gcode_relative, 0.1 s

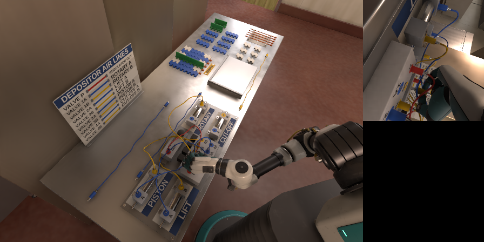R 278 -418 933, 21 -90 -39, 98 22 3, 3, tips 18 34 107, 18 57 108, 6 45 63, -10 43 57, -22 42 51. Base. Camera 456 -78 1688, -21 -55 -81, -96 26 7

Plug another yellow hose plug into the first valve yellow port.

G91 G1 X0.0 Y0.2 Z-3.0 A0.0 B0.0 C0.0 S0.4
